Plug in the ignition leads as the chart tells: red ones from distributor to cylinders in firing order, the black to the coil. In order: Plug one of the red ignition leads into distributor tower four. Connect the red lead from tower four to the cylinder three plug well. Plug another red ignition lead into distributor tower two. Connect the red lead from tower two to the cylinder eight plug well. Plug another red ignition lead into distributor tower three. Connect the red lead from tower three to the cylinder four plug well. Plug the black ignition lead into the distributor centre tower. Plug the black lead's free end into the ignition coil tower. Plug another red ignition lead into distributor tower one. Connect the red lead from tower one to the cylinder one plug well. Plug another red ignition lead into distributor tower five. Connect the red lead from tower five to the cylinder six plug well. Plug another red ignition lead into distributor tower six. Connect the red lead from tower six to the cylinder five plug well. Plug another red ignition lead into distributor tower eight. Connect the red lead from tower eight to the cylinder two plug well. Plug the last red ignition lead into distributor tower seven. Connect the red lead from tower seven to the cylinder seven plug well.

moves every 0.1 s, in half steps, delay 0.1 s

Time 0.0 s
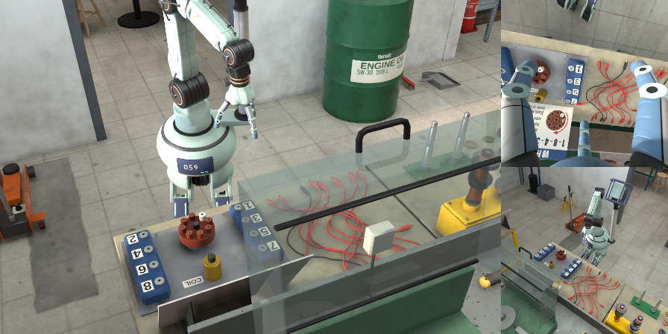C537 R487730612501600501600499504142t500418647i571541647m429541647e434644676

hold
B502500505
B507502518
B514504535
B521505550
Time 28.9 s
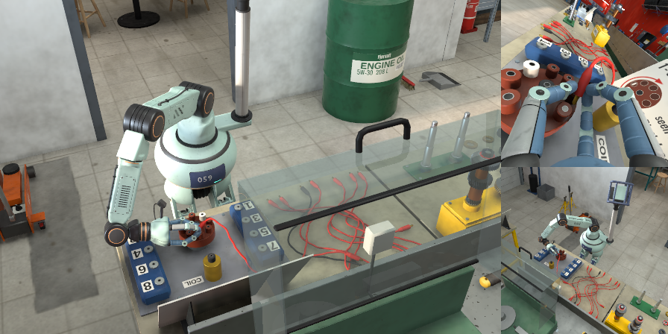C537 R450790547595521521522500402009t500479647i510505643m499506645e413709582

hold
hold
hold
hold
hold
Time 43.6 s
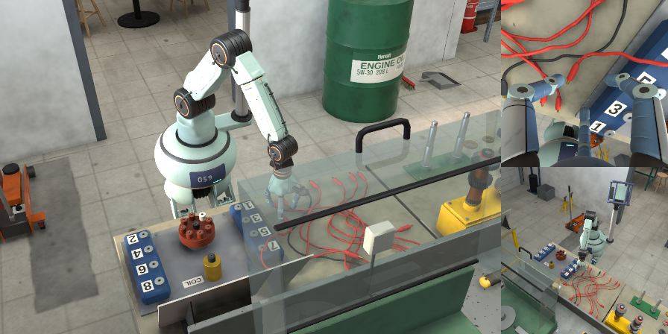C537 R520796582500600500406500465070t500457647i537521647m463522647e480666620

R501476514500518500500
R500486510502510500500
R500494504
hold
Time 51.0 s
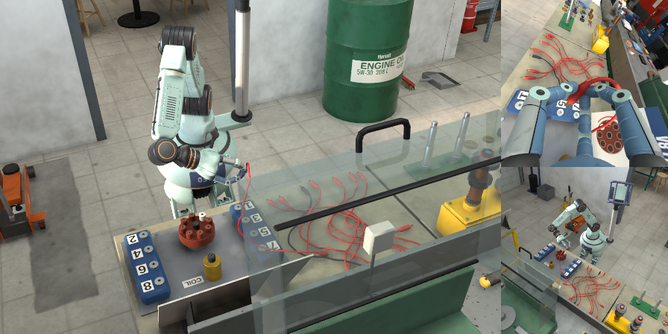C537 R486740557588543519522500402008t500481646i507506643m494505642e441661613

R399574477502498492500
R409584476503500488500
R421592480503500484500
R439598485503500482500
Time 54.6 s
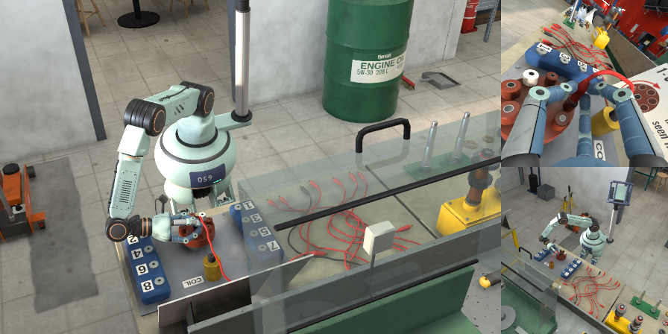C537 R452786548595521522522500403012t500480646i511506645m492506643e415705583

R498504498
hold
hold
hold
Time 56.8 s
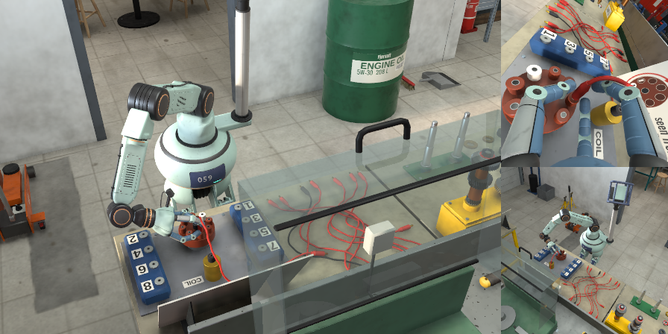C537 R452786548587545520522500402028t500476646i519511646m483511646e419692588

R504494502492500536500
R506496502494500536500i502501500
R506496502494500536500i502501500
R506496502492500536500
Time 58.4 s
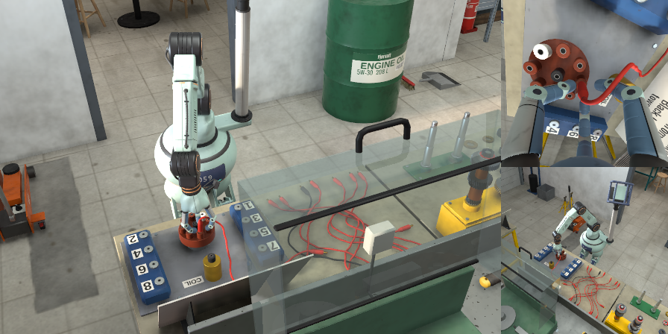C537 R453786550506600501521500402033t500476647i522513647m480512646e448663611

Ri501498500
Ri500498500
hold
hold
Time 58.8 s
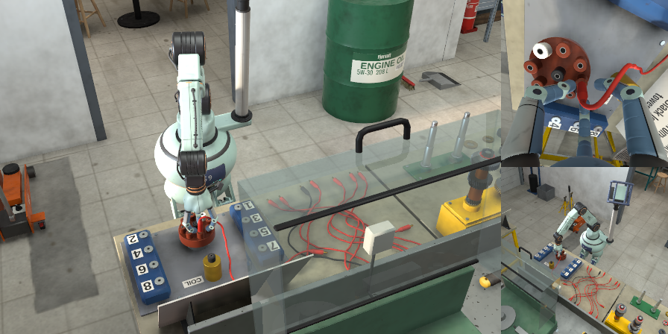C537 R453787550500600500521500402032t500476647i522512647m480512646e450663611

Ri500498499
hold
Ri500499499
hold
Rt500505500i495497500m504498500
R496500500i492495500
R494500498t500505500m504497500
Ri496498500m504497500
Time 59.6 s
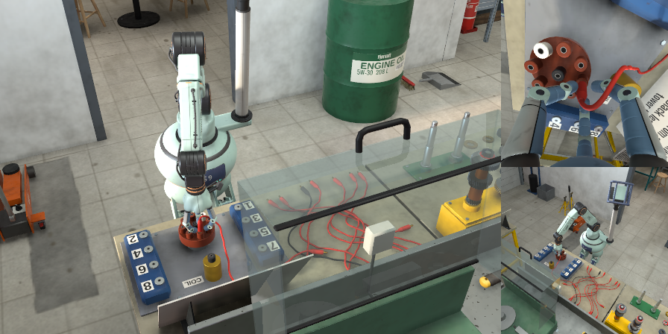C537 R453787550500600501521500402023t500480647i516509647m483510647e449663611

Rt500500499i497498500m504497500
Rt500504498i496498498m504498498
Rt500514494i485491491m514492492
Rt500524488i474485481m525486482
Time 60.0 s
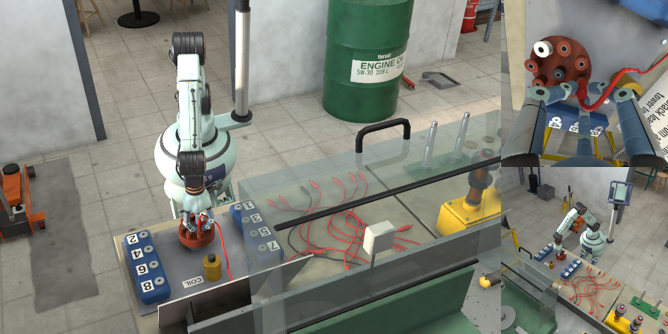C537 R453787550500600501521500402016t500481646i512507646m487507646e449663611

Rt500531480i467481470m531482472
R500500500498500500500t500529482i469481473m527484476
Rt500527483i471482475m525485478
Rt500526485i473482477m524485480
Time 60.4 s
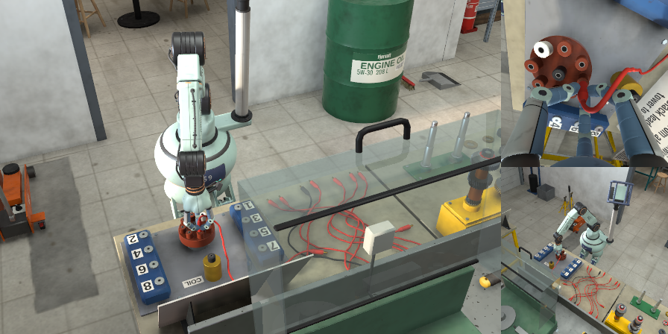C537 R453787550500600500521500402008t500484645i508507644m492505643e449663611

Rt500521489i478485483m519489486
Rt500517491i482487487m515491489
Rt500520490i480486485m517489488
Rt500518491i482487487m515491489
R498500502496500494500t500517491i483488488m514492490
R496500504494500490500t500518491i482488487m515491490
R496504502496500492500t500516492i483489489m513492491
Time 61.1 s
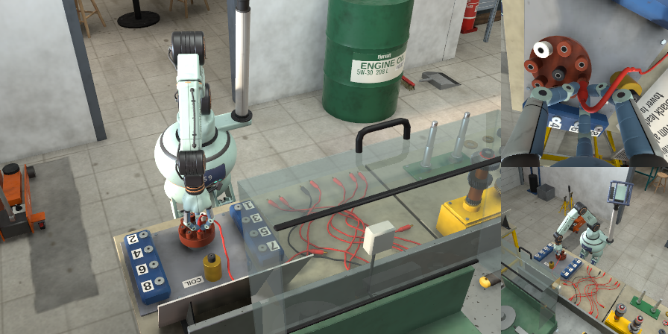C537 R453787550502600499521498402009t500483646i509507645m492505643e449662612

R498510500
R500516500t500517491i483488488m514491490
R500522500t500519490i480487486m516490488
R500528500t500521488i478485483m519489486
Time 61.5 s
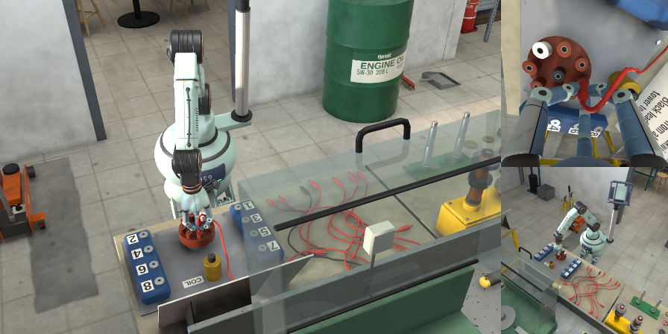C537 R452787550505600497521496402009t500484646i509507644m492505643e448662612

R500532500t500523487i476484481m521487484
R500534500t500524486i474483479m522486483
R500536500t500526484i472481476m525485480
Rt500527483i471480474m526483477
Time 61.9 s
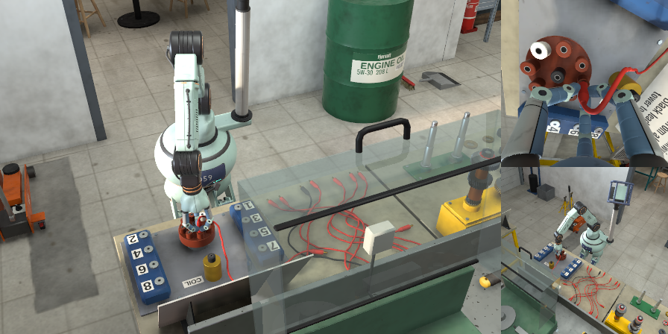C537 R452789550505600496521495402008t500485645i508508644m493506642e448663611

R500530502t500528483i470479473m527483477
Rt500528482i470478472m527482476
Ri469478471m528482475
Rt500529482
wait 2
R502518500504500506500t500526484i472480475m525483478
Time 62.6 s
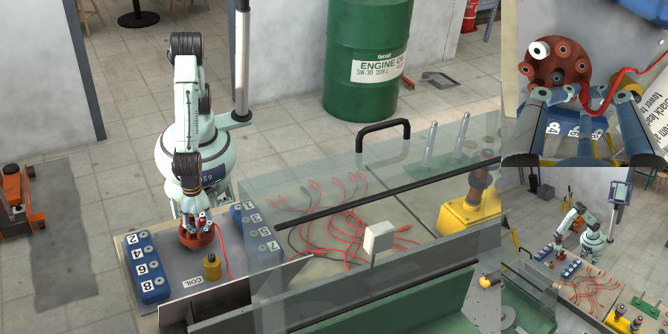C537 R452789550505600496521495402008t500486644i507509643m493506642e448663610

R502508500507500512500t500513493i486488490m512491492
R502506500t500497500i505499500m493502502
R502506502502500504500t500491502i513504503m487506504
R500504502t500491502i515504503m485507505
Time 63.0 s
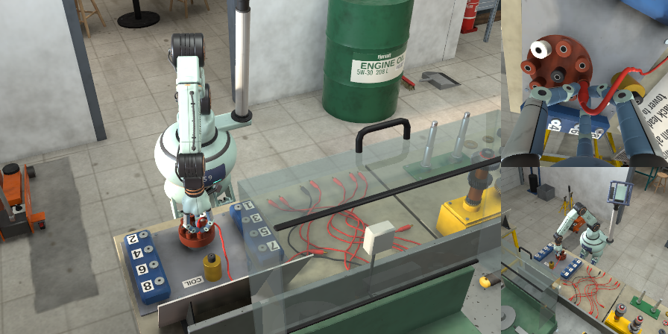C537 R452789550501600499521499402010t500484645i508508644m492506642e449663610

Rt500492502i515504504
R500496500t500497500i511503502m495502501
R500486502t500501500m499500500
R500466502t500501500m501499500
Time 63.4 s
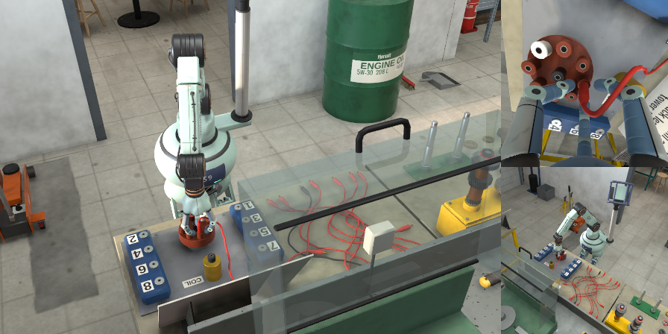C537 R452789550500600500521500402036t500475647i523513647m478513647e449664610

R500442500i502500500
R502410500500498500500i500499500m501500500
R506386502500496500500i499498500
R522382499500484500500i498498500
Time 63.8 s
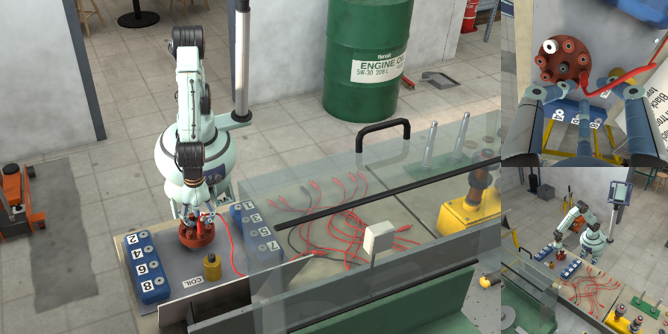C537 R452776550500600500521500402036t500476647i526514647m479512647e449658617

R540394498502468500500i497497500
R560434495502454500500i496499499
R574474495500444500500
R578498494500438500500
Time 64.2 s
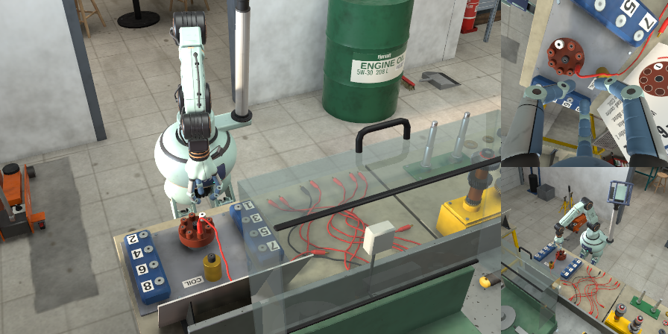C537 R461754550500600500543500410034t500476647i523512647m479512647e450653627

R580504494502438500500
R580506496502438500500i499500500
R578506496500440500500
R578506496500438500500
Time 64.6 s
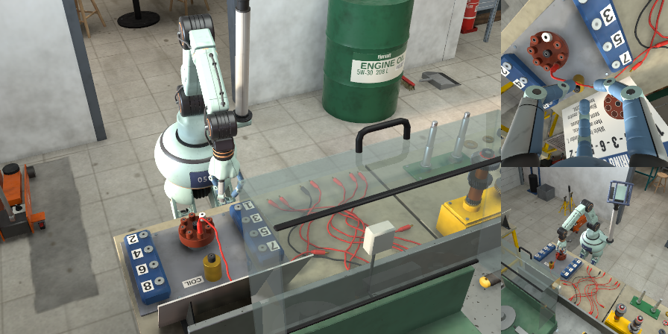C537 R478754549500600500579500439033t500476647i521512646m479512647e456655624

R578506496500438498500
R578508496500438498500
R578506496500440500500
R576506496500440500500
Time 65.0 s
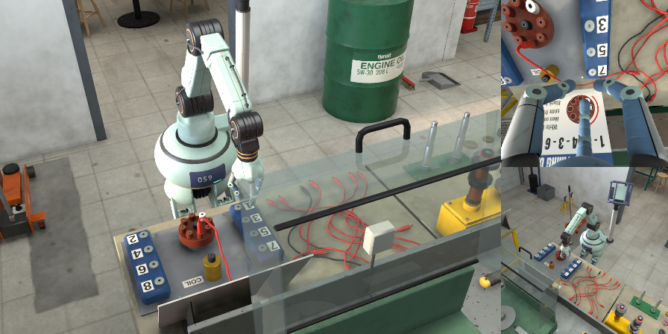C537 R495755548500600500598500482032t500476647i521512646m479512647e462659621

R576506496500438500500
R576506496500438498500
R576508496500440498500
R572512497500440500500
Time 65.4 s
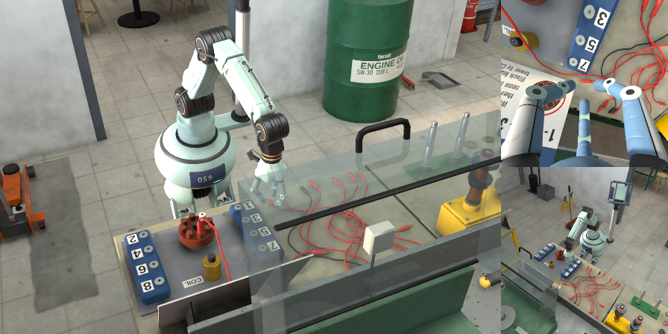C537 R512757547500600500596500529032t500476647i521512646m479512647e470664617

R566520497500440500500
R560532497500438500500
R554542497500438500500
R548552498500438500500
